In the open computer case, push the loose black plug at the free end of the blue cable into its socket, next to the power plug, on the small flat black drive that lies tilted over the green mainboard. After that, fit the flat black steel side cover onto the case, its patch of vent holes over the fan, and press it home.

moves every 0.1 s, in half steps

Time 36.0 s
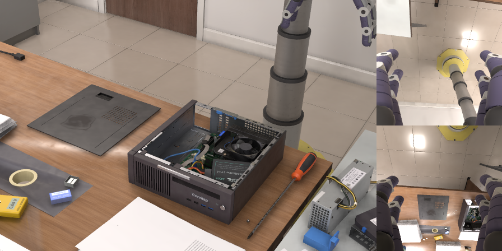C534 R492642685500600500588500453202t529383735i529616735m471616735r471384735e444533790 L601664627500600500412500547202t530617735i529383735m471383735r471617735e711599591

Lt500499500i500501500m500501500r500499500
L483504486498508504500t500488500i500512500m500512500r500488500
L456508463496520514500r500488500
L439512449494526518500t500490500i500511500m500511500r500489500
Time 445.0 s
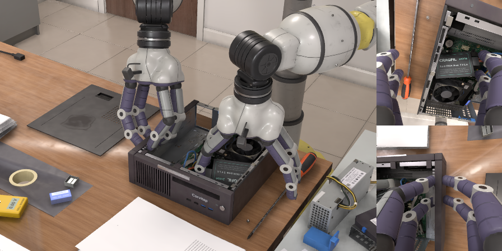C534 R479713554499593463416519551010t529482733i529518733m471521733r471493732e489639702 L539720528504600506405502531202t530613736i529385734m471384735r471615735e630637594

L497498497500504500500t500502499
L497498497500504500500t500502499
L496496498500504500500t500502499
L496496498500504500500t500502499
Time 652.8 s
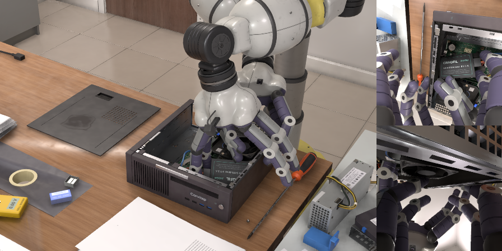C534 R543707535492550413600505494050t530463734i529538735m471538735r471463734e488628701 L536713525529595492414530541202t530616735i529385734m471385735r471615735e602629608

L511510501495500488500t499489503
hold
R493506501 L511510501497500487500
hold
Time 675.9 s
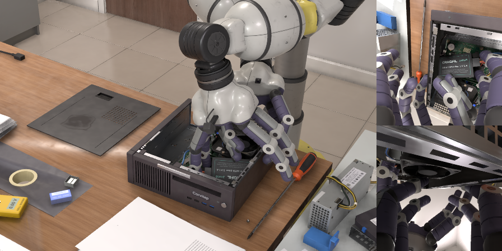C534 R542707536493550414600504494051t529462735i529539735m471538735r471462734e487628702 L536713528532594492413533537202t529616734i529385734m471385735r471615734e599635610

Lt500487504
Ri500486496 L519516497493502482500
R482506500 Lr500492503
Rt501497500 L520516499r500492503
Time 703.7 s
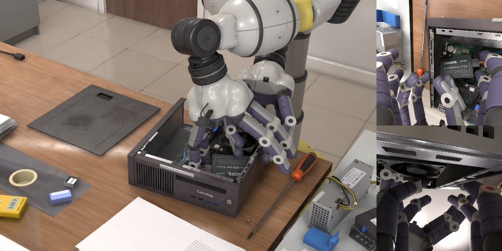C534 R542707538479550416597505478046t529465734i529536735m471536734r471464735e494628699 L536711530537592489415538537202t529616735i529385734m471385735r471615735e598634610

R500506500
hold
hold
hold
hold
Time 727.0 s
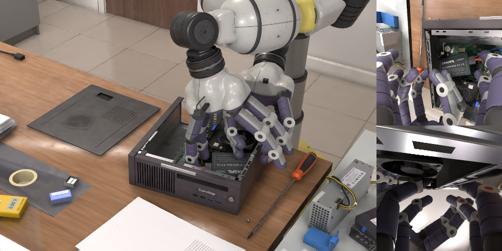C534 R542707538479550416597505478039t529467734i529532734m471532734r471468734e493633700 L534709533535593487416537540202t530615735i529385734m471385735r471615735e602636608

L501506502
L502506499502500499500t499501500
hold
L502502499500500497500
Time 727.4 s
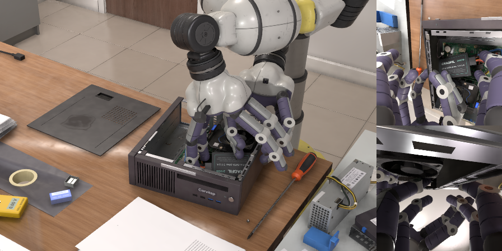C534 R542707538479550416597505478039t529467734i529532734m471532734r471468734e493633700 L534710532535593488416537540202t529615735i529385734m471385735r471615735e602636608

hold
L502500499499500498500
hold
L502502499
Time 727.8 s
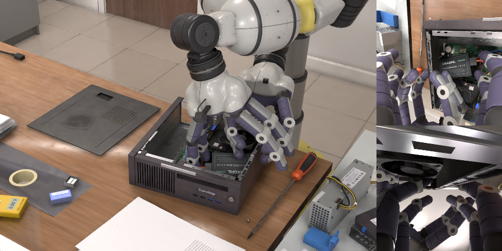C534 R542707538479550416597505478039t529467734i529532734m471532734r471468734e493633700 L534710532536593488416537539202t529615735i529385734m471385735r471615735e602636609

Lt501500500
hold
hold
L498500501
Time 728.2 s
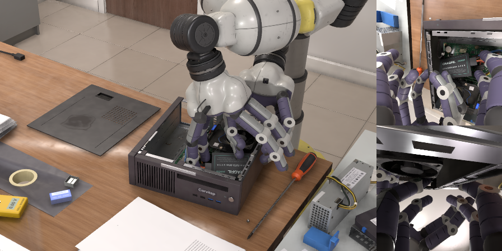C534 R542707538479550416597505478039t529467734i529532734m471532734r471468734e493633700 L534710532536593488416538539202t530615735i529385734m471385735r471615735e601636609

hold
L497500503500502500500
L497500503t500501500
L498502501
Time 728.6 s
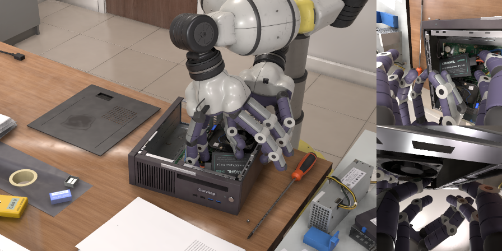C534 R542707538479550416597505478039t529467734i529532734m471532734r471468734e493633700 L534710532536593488416538540202t530615735i529385734m471385735r471615735e601636609

hold
L500504500
L500506500
L501506502
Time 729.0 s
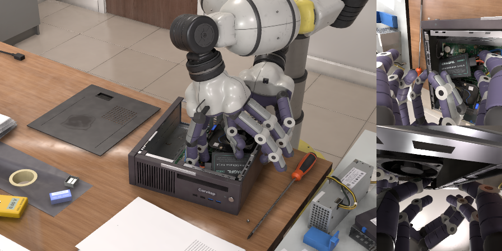C534 R542707538479550416597505478039t529467734i529532734m471532734r471468734e493633700 L534711532535593488416537540202t530615735i529385734m471385735r471615735e602636609

L501506502
Lt499502499
L502504499
L502504499500500497500
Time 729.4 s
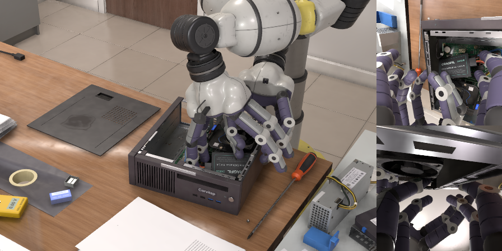C534 R542707538479550416597505478039t529467734i529532734m471532734r471468734e493633700 L534711532535593488416537540202t529615735i529385734m471385735r471615735e602636608

L502504499t500502499
L502502499500498497500
hold
hold
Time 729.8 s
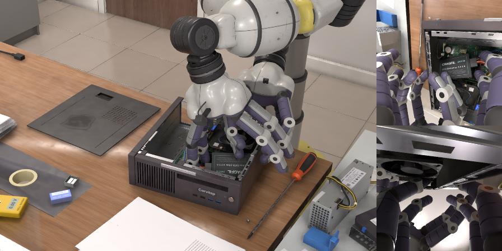C534 R542707538479550416597505478039t529467734i529532734m471532734r471468734e493633700 L534712532536593489416537539202t529616734i529385734m471385735r471615735e600636609

hold
hold
L499502498
Lt501500500
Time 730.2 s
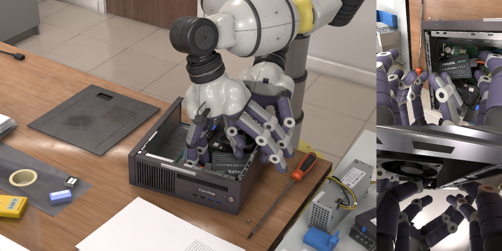C534 R542707538479550416597505478039t529467734i529532734m471532734r471468734e493633700 L534712532536593489416538539202t529616734i529385734m471385735r471615735e600635610

L500502497
L500502497
L500500497499498498500
L500500497
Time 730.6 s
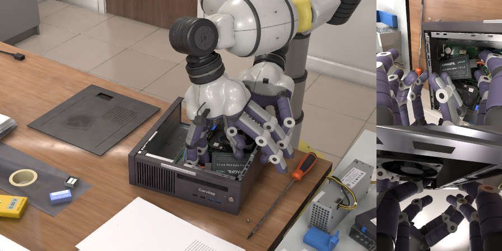C534 R542707538479550416597505478039t529467734i529532734m471532734r471468734e493633700 L534712531536593489416538538202t530616734i529385734m471385735r471615735e599635610

L500502497
L500502497t500499501
L500502497500498500500
L500502497
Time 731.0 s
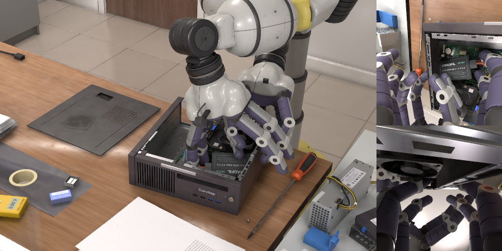C534 R542707538479550416597505478039t529467734i529532734m471532734r471468734e493633700 L534712531536593490415537538202t530615735i529385734m471385735r471615735e597634611

hold
hold
hold
Lt499500500
hold
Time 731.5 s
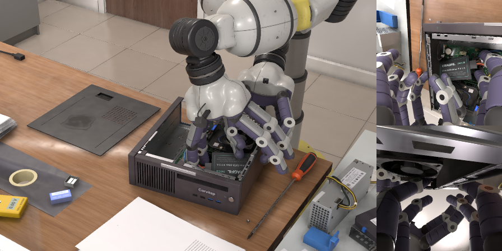C534 R542707538479550416597505478039t529467734i529532734m471532734r471468734e493633700 L534712531536593490415537538202t530615735i529385734m471385735r471615735e597634612

L500500497497500500500t500500499
L499502496
L501502494
hold
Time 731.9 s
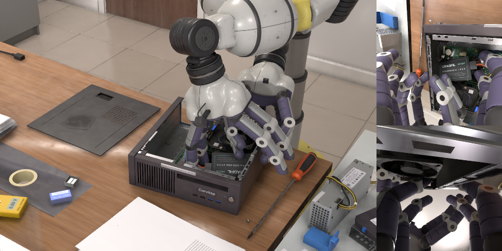C534 R542707538479550416597505478039t529467734i529532734m471532734r471468734e493633700 L534712530536593489415537538202t529615734i529385734m471385735r471615734e597634611

L500502497497500500500
L500502497
L499502496497500500500
L501502494
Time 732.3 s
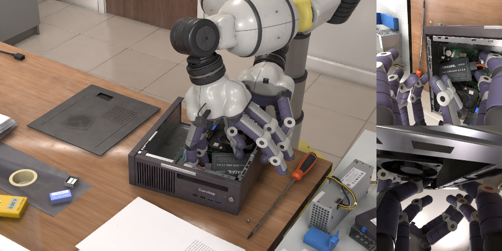C534 R542707538479550416597505478039t529467734i529532734m471532734r471468734e493633700 L534712529535593488415537538202t529615734i529385734m471385735r471615734e598634611

hold
L500502497497500500500
hold
L502502499
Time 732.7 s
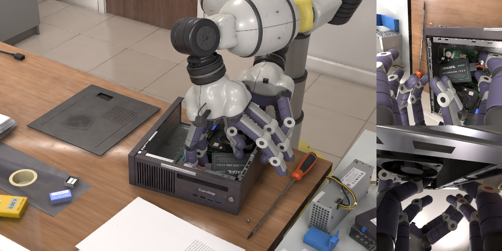C534 R542707538479550416597505478039t529467734i529532734m471532734r471468734e493633700 L534712529535593487415537537202t529615734i529385734m471385735r471615734e599634610

hold
hold
L503498500
L504494502
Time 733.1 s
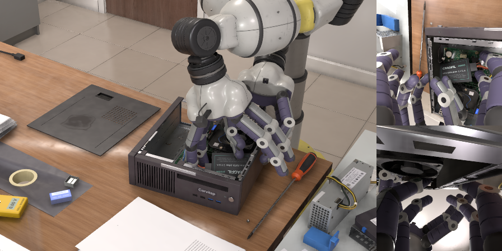C534 R542707538479550416597505478039t529467734i529532734m471532734r471468734e493633700 L534712529535593487415537537202t529615734i529385734m471385735r471616734e600635609

L504492502
L503492503
L501494504502500499500
L502496506
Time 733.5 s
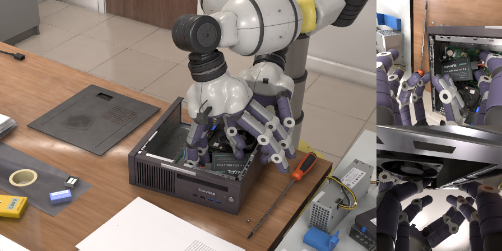C534 R542707538479550416597505478039t529467734i529532734m471532734r471468734e493633700 L534710529535593486415538537202t529615734i529385734m471385735r471616734e602635608

L502498506502498499500
L502500506502498499500
L499500506
L501498507503500497500
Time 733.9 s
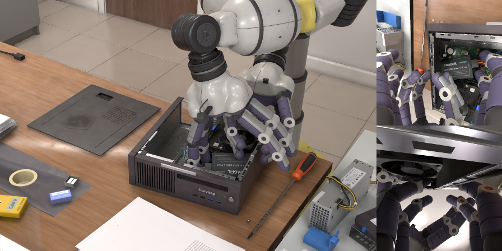C534 R542707538479550416597505478039t529467734i529532734m471532734r471468734e493633700 L535710531536593488415538537202t529615734i529385734m471385735r471616734e602635608

L502498506
L501498507503498500500
hold
L501504502
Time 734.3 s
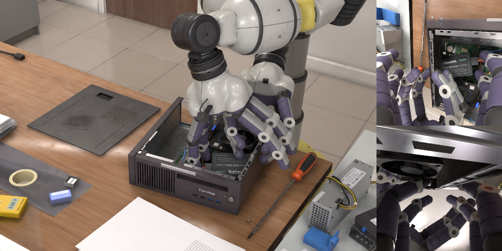C534 R542707538479550416597505478039t529467734i529532734m471532734r471468734e493633700 L535709532536593490415538537202t529615734i529385734m471385735r471616734e601635609

hold
L503504500
hold
L503502500
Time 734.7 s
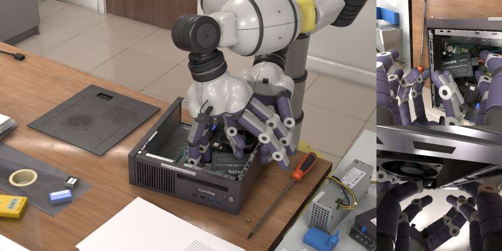C534 R542707538479550416597505478039t529467734i529532734m471532734r471468734e493633700 L535710532536593490415538537202t529615734i529385734m471385735r471616734e602635608

Lt500500501
hold
hold
hold
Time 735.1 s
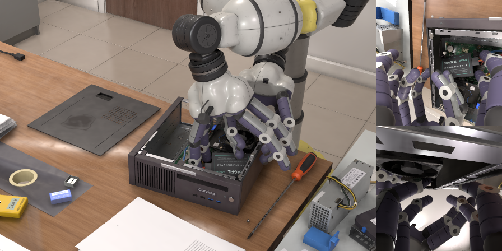C534 R542707538479550416597505478039t529467734i529532734m471532734r471468734e493633700 L536710532536593490415537537202t529616735i529385734m471385735r471616734e602635608

hold
hold
L503502500
hold
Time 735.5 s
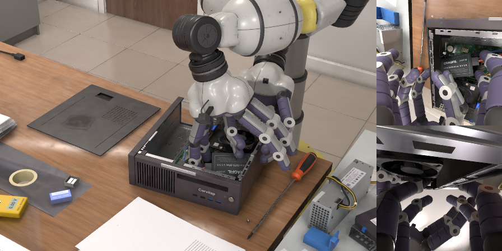C534 R542707538479550416597505478039t529467734i529532734m471532734r471468734e493633700 L536710532536593490415537537202t530616735i529385734m471385735r471616734e602636608

Lt500499500
L503500500
hold
L504500499
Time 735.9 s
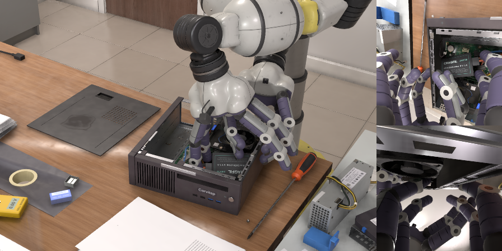C534 R542707538479550416597505478039t529467734i529532734m471532734r471468734e493633700 L536710532536593490415537537202t530616734i529385734m471385735r471616734e603636607

Lt500498500
hold
L503502500
hold
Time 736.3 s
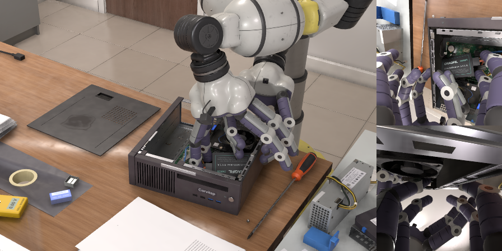C534 R542707538479550416597505478039t529467734i529532734m471532734r471468734e493633700 L537710532536593490415537537202t530616734i529385734m471385735r471616734e604636607

Lt499497501
L502500499
hold
Lt499496502
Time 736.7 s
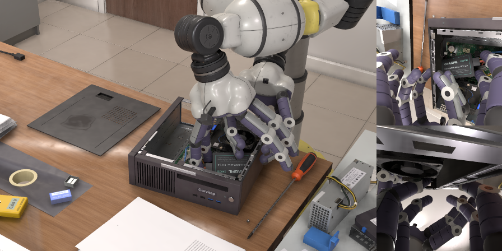C534 R542707538479550416597505478039t529467734i529532734m471532734r471468734e493633700 L537710532536593490415537537202t529617734i529385734m471385735r471616734e604636607

hold
Lt500496502
hold
hold
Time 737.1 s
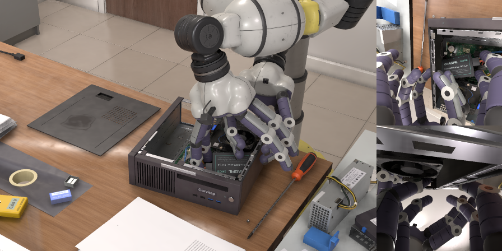C534 R542707538479550416597505478039t529467734i529532734m471532734r471468734e493633700 L537710532536593490415537537202t529616735i529385734m471385735r471616734e604636607

L503500500
hold
L504502499
hold
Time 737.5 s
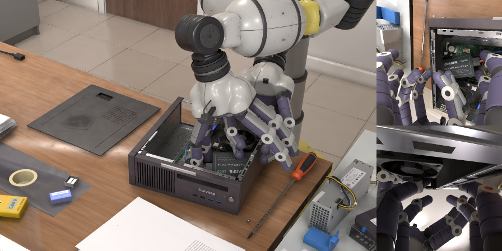C534 R542707538479550416597505478039t529467734i529532734m471532734r471468734e493633700 L537710532536593490415537537202t530616735i529385734m471385735r471616734e604636607

L506500501t499496501
hold
hold
L504502499
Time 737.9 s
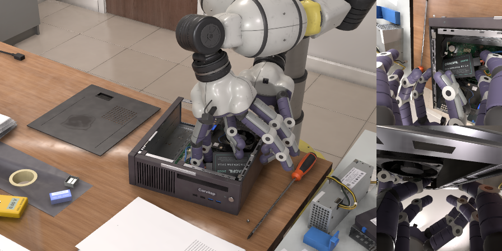C534 R542707538479550416597505478039t529468734i529532734m471532734r471468734e493633700 L537710532536593490415537537202t529616734i529385734m471385735r471616734e605637606

Lt499495502
hold
L507500499t500494502
L507500499500502497500
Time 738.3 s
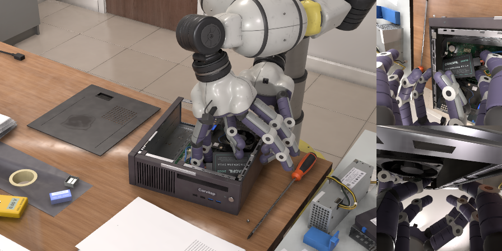C534 R542707538479550416597505478039t529468734i529532734m471532734r471468734e493633700 L537710532536593490415537537202t529617734i529385734m471385735r471616734e606637606

hold
Lt499493502
R500500500 L504502499
Lt499493502
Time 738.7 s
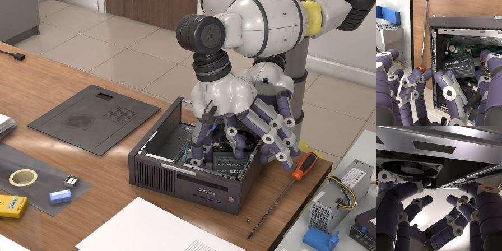C534 R542707538479550416597505478039t529467734i529532734m471532734r471468734e493633700 L537710532536593490415537537202t530617734i529385734m471385735r471615734e606637606

hold
L503500500t499492502
hold
L503498500
L503498500
